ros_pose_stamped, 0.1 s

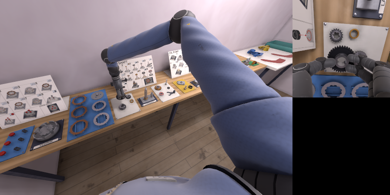R 789 107 876, -3 0 -100, -96 -28 3, 27, tips 0 -26 158, 15 25 160, -15 22 160. Camera 139 -15 1477, 70 -12 -71, -17 -99 0
pose: {position: {x: 0.7890, y: 0.1074, z: 0.8758}, orientation: {x: 0.800, y: -0.600, z: -0.011, w: 0.008}}
gripper: {position: 0.0274}
thumb: {thumb_x: 0.0000, thumb_y: -0.0261, thumb_z: 0.1580}
index: {index_x: 0.0152, index_y: 0.0251, index_z: 0.1605}
middle: {middle_x: -0.0152, middle_y: 0.0224, middle_z: 0.1605}

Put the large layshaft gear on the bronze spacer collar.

pose: {position: {x: 0.7847, y: 0.0552, z: 0.9162}, orientation: {x: 0.800, y: -0.600, z: -0.013, w: 0.011}}
gripper: {position: 0.0128}
thumb: {thumb_x: 0.0000, thumb_y: -0.0099, thumb_z: 0.1501}
index: {index_x: 0.0152, index_y: 0.0100, index_z: 0.1535}
middle: {middle_x: -0.0152, middle_y: 0.0082, middle_z: 0.1527}
